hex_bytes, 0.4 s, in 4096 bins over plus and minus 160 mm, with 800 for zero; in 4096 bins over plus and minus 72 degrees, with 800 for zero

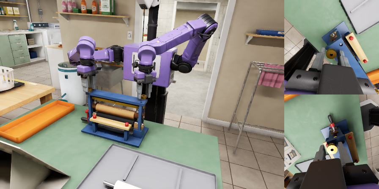R -253 345 834, 0 100 0, 50 0 87, 39. L 29 343 777, 0 100 0, -91 0 -41, 39. Base. Camera 586, 2 40 92, 100 -6 0

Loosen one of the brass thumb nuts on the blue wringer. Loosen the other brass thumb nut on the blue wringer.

7FD8007FE802800D1E8938008028007FF800D20948800800800
